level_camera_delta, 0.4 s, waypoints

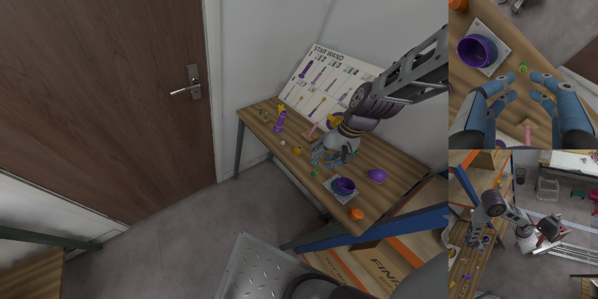R 360 457 311, 1 100 0, -96 1 28, 22, tips 18 -19 146, 18 19 147, -18 19 147, -18 -19 147. Base. Head 26 52. Camera 1327, 0 78 62, 100 0 0

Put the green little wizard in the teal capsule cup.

R499526500500501501501t500500501i500500500m500500500r500500500 B500500500
